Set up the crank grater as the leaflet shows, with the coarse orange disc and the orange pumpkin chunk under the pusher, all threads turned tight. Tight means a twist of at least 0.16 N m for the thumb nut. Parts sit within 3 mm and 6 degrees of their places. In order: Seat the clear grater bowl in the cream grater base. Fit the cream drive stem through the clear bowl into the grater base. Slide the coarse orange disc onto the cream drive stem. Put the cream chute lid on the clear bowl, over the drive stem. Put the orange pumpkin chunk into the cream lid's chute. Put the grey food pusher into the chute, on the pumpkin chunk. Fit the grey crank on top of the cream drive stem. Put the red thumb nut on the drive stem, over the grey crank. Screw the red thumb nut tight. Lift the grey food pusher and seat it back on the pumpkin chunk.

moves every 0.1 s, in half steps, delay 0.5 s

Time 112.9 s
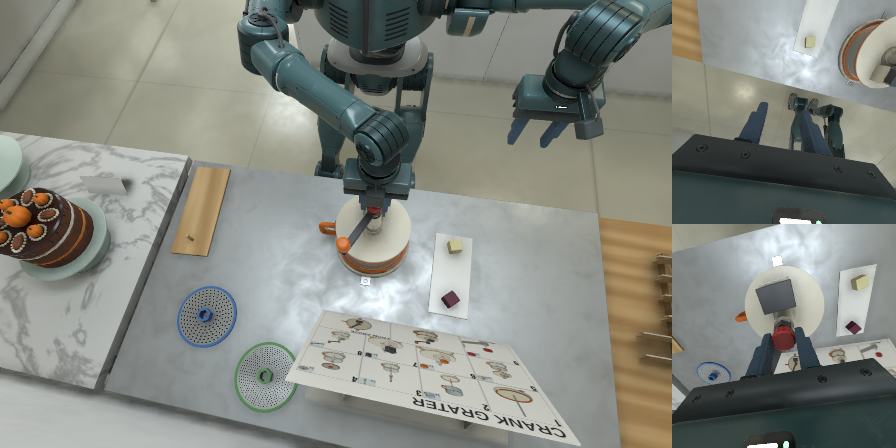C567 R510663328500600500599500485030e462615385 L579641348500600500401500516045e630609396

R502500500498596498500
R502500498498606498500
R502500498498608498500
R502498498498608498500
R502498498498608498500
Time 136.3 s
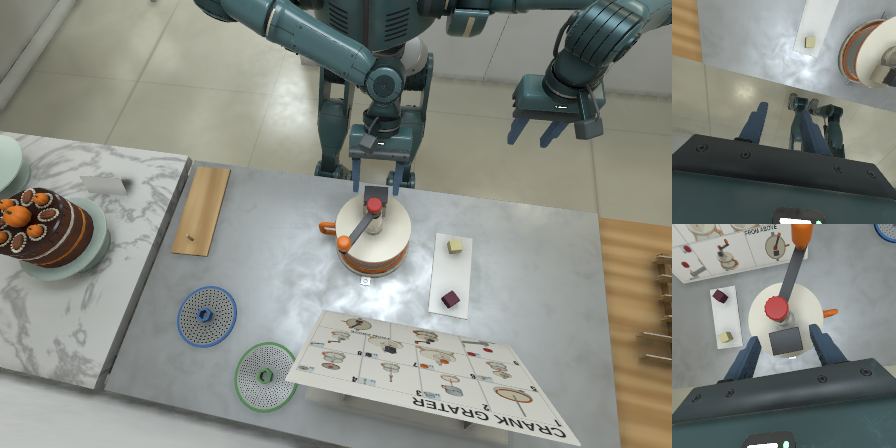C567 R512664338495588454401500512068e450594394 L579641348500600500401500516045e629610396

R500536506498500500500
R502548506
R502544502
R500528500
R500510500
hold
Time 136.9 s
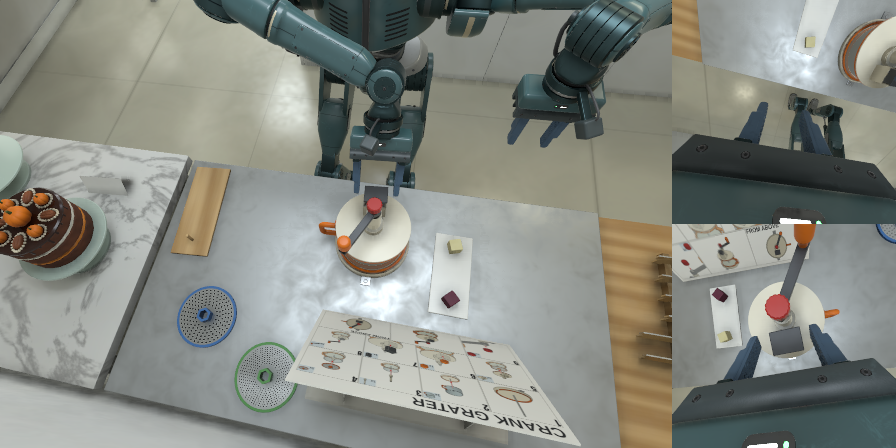C567 R512666338495588453401500511068e450594394 L579641348500600500401500516045e629610396

R500500502500498500460
R500500500500498500460
R500500500500500500460
hold
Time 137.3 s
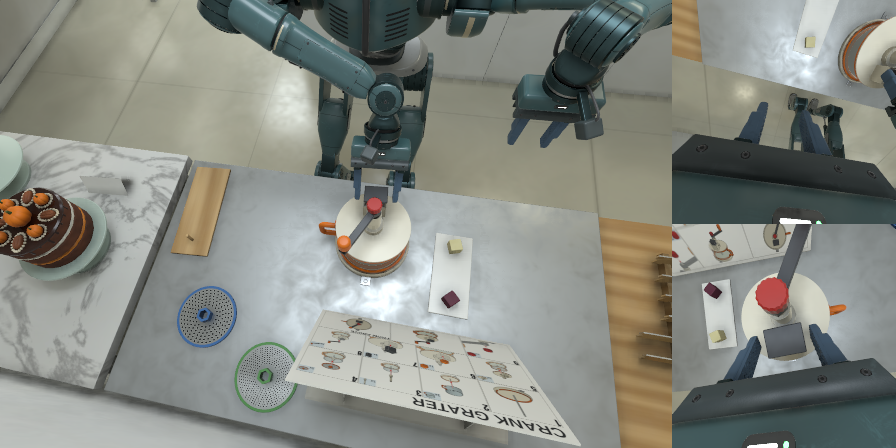C567 R512674338495588453401500511068e451597392 L579641348500600500401500516045e629610396

hold
hold
R500500500500500500460
R500500500500500500460
R500500500500500500490
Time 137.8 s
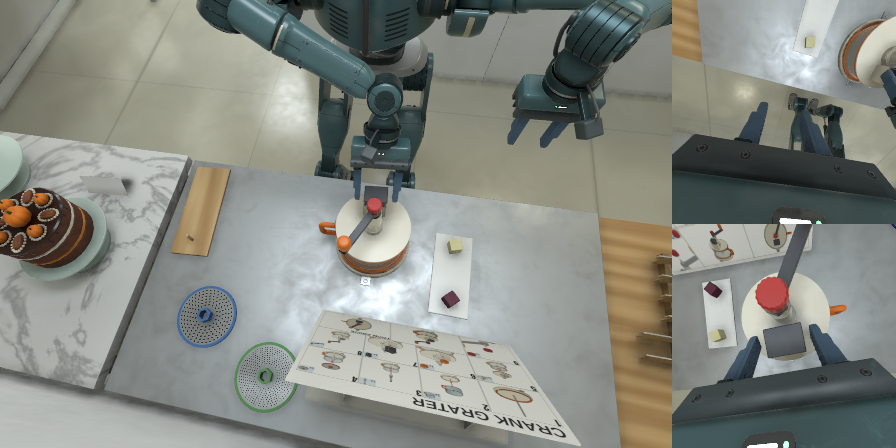C567 R512674339495588453401500511068e451598392 L579641348500600500401500516045e629610396

R500500500500500500490
R500500500500500500490
hold
hold
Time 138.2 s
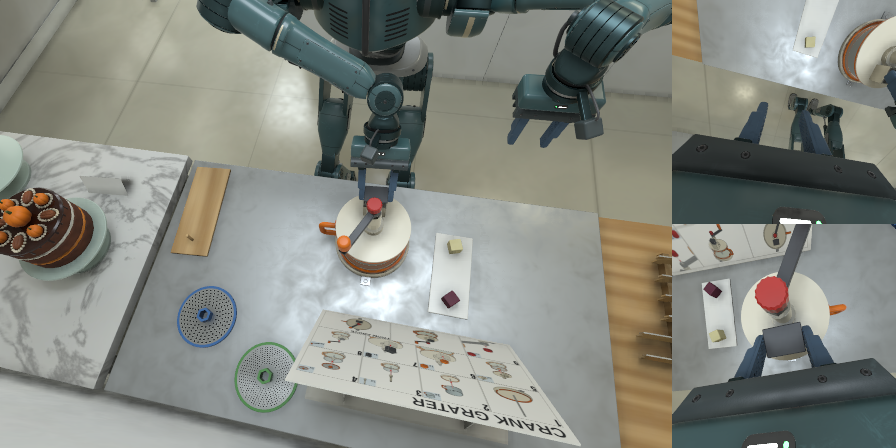C567 R512674339495588453401500511050e451598392 L579641348500600500401500516045e629610396

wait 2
R500492500
R500486500500502500500
R502486498500504500500
R502494500500504500500
R502498500500504500500
R502498500500504498500
R502496500500504498500
R502496500500504500500e508492504
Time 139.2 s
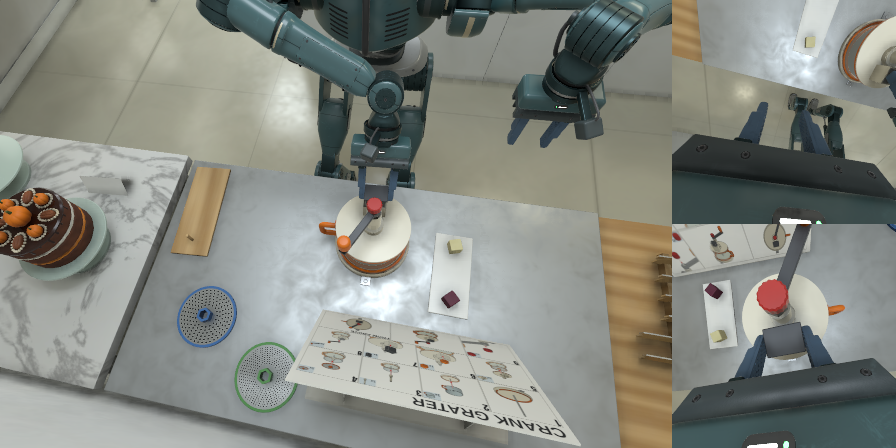C567 R512672339494588453401500512049e451597392 L579641348500600500401500516045e629610396

R502496500500504500500
R502496500
R500490500500500500500
R500480500500498500500
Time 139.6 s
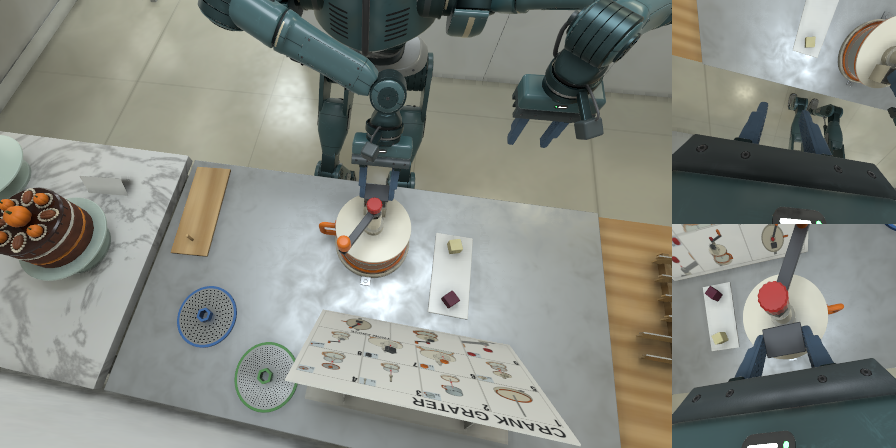C567 R512671339493588453401500515049e452597392 L579641348500600500401500516045e629610396

R500468506500498500500
R502462514
R505472530
R509488546
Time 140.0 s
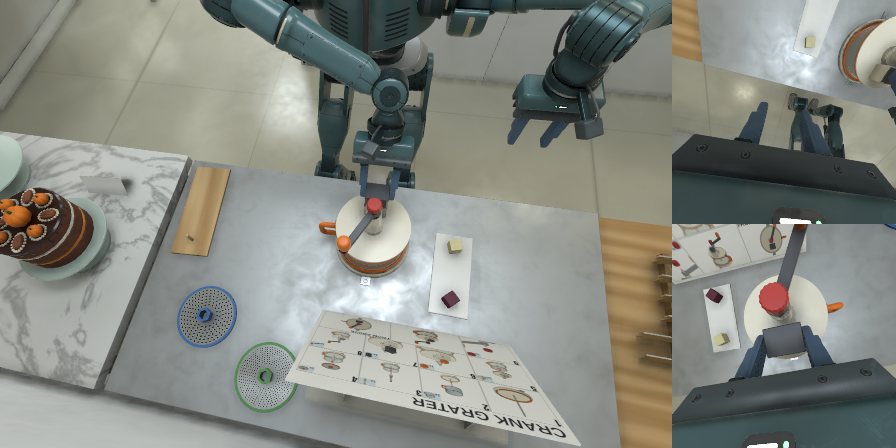C567 R513671339492588453401500517049e453596393 L579641348500600500401500516045e629610396

R509496546
R507498534
R504500518
hold
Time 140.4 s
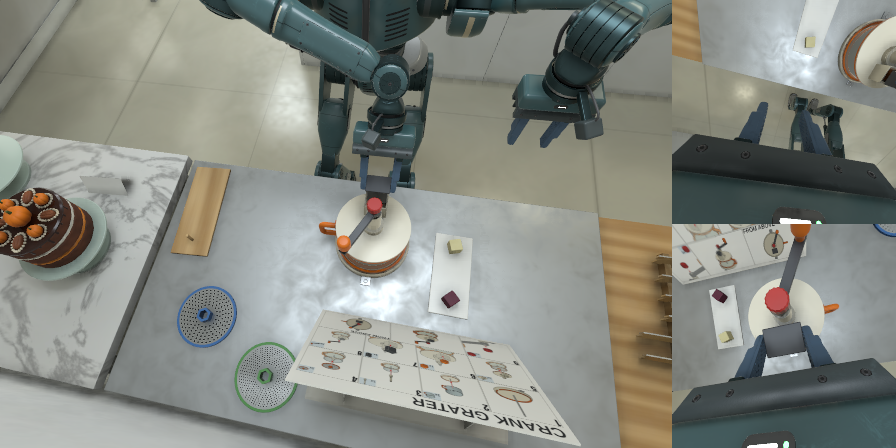C567 R513664342493588453401500516049e452592395 L579641348500600500401500516045e629610396

R500500502
hold
hold
hold
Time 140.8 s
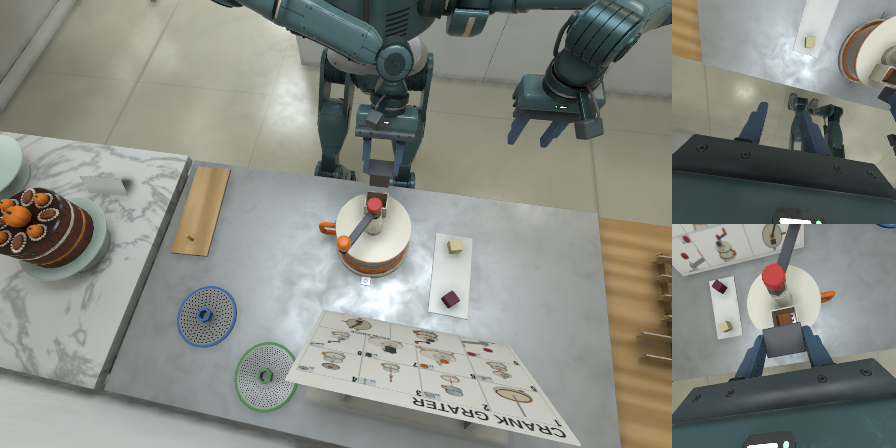C567 R514663349493588453401500516049e452590396 L579641348500600500401500516045e629610396

hold
R498502486
R493506470
R491508462502500498500
R491508460
R491506466
R493506474500502500500
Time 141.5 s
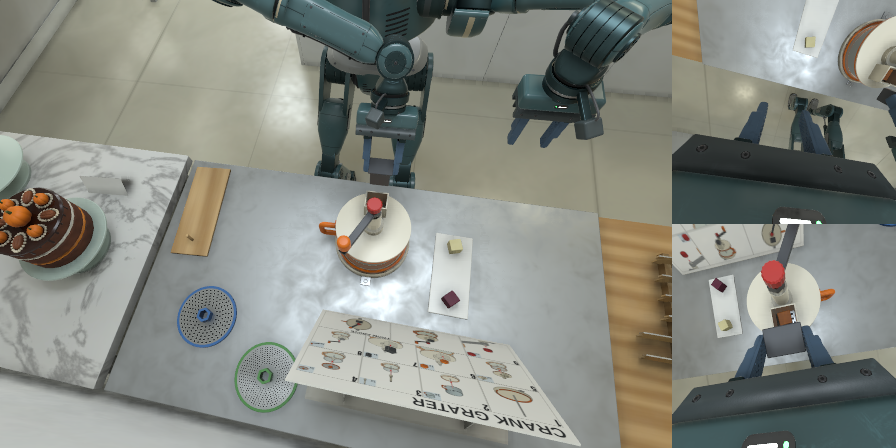C567 R515663349493588453401500516049e452589397 L579641348500600500401500516045e629610396

R498510488
R500514496
R500518500
R500520502
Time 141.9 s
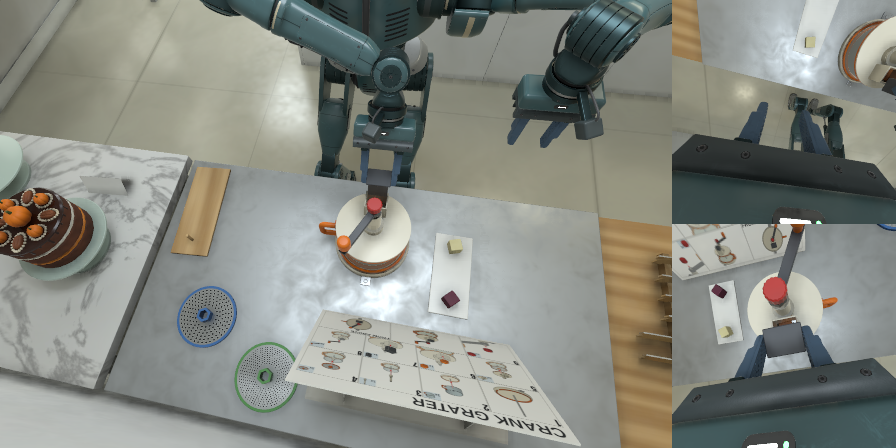C567 R513665342493589454401501516049e451593395 L579641348500600500401500516045e629610396

R500522502
R500520500
R500520500
R500518500
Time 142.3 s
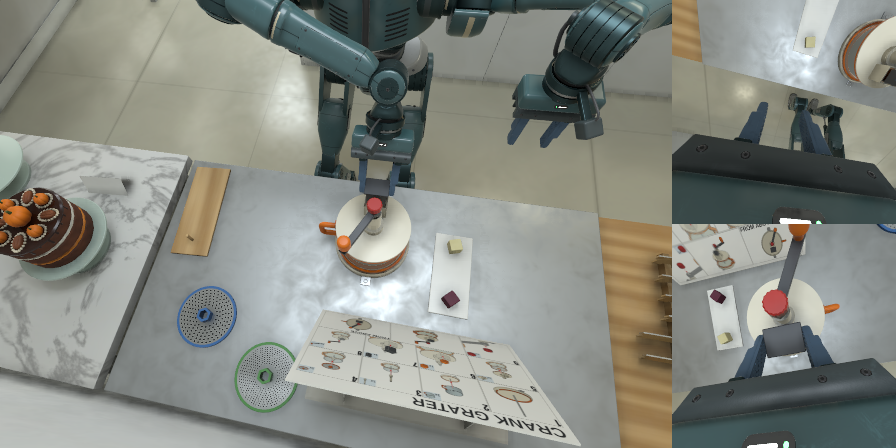C567 R512667339493589454401501517049e451595393 L579641348500600500401500516045e629610396

hold
hold
R500500500
hold
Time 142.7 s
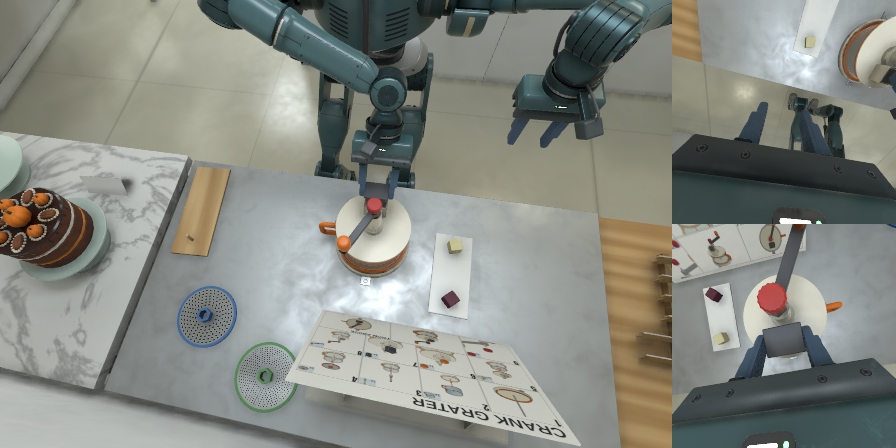C567 R512671339493589454401501517049e452596392 L579641348500600500401500516045e629610396

R500500500500500500523
hold
hold
hold
hold
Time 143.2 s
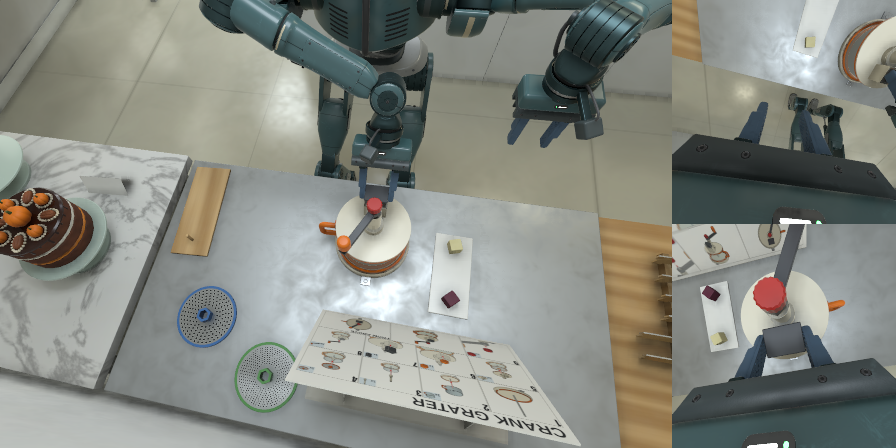C567 R512673339493589454401501517049e452597392 L579641348500600500401500516045e629610396

hold
R500496502
R502480510
R502460520e496470516
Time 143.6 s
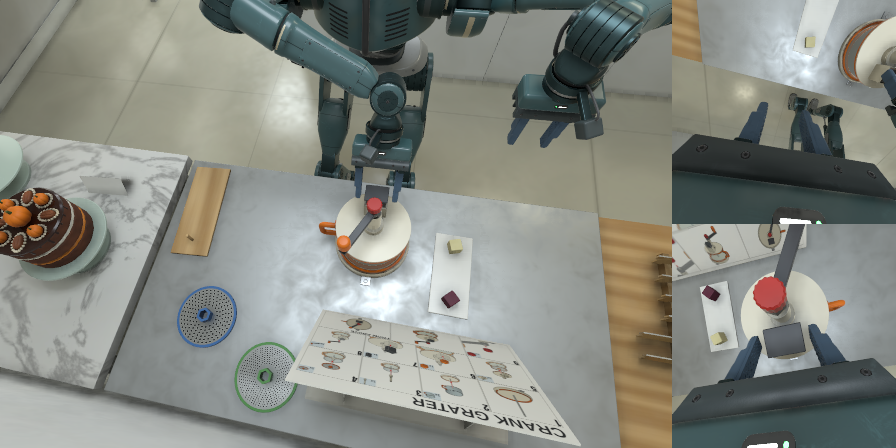C567 R512673339493589454401501517072e452597392 L579641348500600500401500516045e629610396

R503440532
R499430540
R469438541
R435454537
R409472536
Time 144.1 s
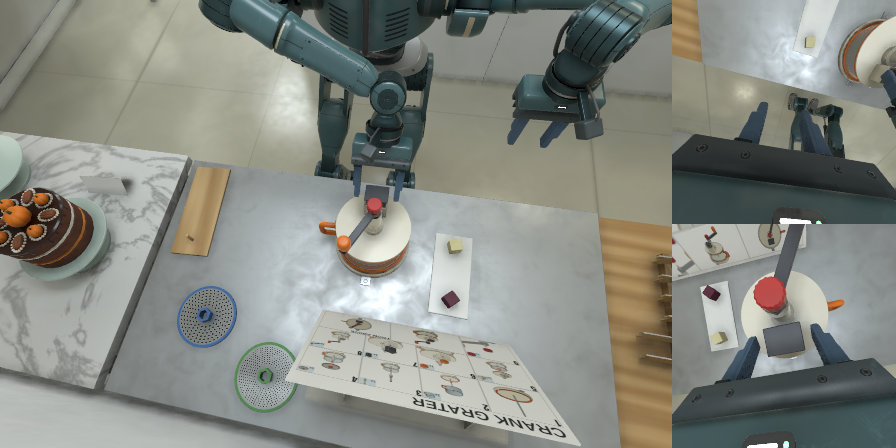C567 R512672340493589454401501517072e452597392 L579641348500600500401500516045e629610396

R399482534
R397486532502500500500
R397488530e405498556
R399488530e409502562
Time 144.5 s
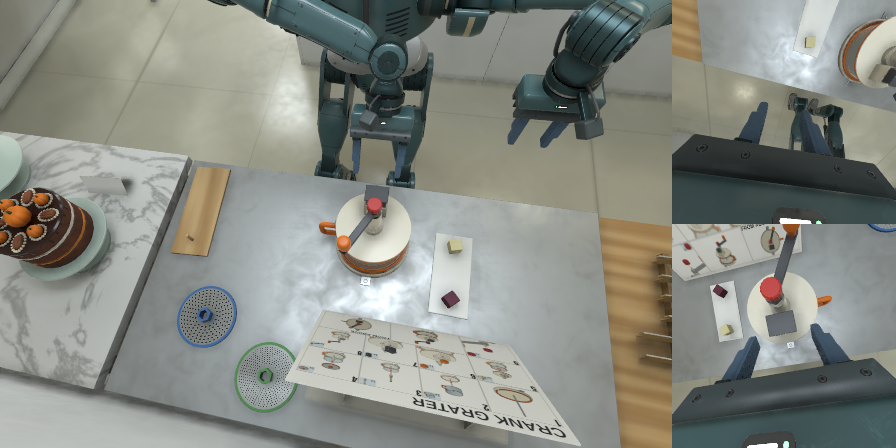C567 R511659347493588454401501516072e448588398 L579641348500600500401500516045e629609396

R405488530e415510562
R422490524e433512551
R446492517
R472496509
